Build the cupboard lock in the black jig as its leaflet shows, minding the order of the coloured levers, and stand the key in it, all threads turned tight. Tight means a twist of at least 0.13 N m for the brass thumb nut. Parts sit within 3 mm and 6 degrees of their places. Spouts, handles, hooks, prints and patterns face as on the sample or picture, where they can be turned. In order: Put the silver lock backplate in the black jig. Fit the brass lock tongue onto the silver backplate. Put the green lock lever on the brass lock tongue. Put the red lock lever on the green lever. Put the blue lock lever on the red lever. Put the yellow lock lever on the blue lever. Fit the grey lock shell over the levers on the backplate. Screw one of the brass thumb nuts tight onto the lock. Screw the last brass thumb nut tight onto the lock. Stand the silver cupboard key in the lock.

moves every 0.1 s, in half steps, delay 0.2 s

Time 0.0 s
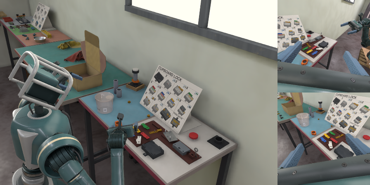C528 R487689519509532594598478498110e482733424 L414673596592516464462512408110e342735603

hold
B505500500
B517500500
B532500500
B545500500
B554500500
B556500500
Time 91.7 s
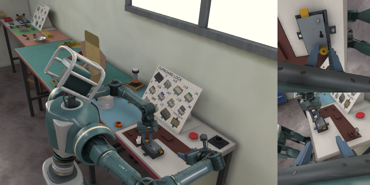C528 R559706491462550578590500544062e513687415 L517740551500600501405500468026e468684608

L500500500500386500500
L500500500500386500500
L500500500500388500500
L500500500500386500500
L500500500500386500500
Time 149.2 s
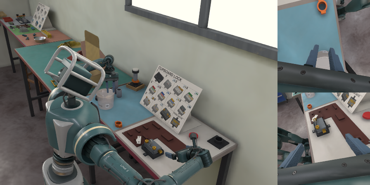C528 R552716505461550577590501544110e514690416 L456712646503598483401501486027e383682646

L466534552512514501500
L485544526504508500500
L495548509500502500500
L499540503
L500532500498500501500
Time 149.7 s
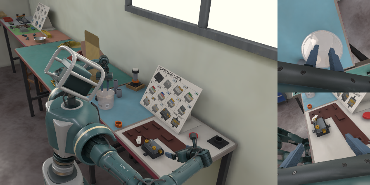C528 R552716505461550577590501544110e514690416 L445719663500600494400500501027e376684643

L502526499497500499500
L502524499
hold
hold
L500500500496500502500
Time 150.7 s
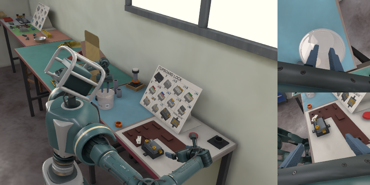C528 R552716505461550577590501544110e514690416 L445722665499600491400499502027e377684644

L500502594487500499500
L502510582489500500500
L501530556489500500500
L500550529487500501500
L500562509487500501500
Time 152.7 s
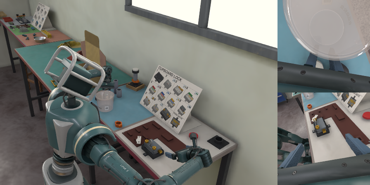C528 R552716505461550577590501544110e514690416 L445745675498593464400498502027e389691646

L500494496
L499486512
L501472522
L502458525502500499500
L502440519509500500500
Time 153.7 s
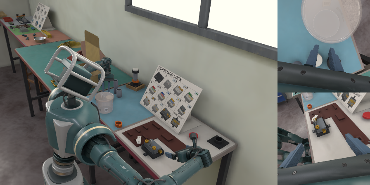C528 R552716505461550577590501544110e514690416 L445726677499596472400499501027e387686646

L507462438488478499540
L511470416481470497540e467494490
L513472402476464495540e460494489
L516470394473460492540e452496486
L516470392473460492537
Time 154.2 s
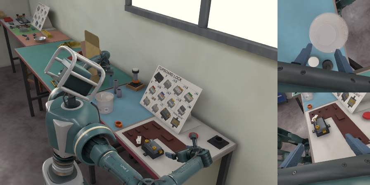C528 R552716505461550577590501544110e514690416 L447712665504595469401499485064e383684645

L515470397474462492500
L514474413478468490500
L511478427483474490500
L507486451488482492500
L505492472491490495500
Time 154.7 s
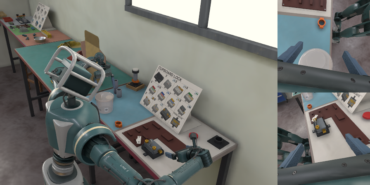C528 R552716505461550577590501544110e514690416 L451705638524586454412499453109e370683641

L503496488495496498500
hold
hold
hold
hold
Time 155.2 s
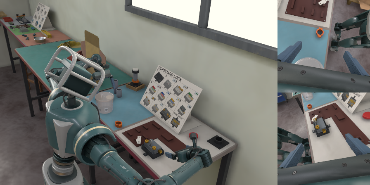C528 R552716505461550577590501544110e514690416 L452703631531582451416499445110e366683639

hold
hold
hold
hold
hold
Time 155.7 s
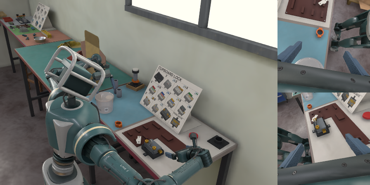C528 R552716505461550577590501544110e514690416 L452703631531582451416499445110e366683639

hold
hold
hold
hold
hold
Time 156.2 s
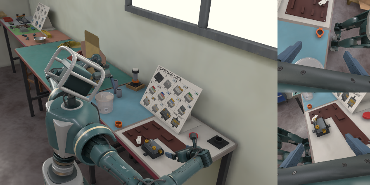C528 R552716505461550577590501544110e514690416 L452703631531581451416499445110e366683639

done
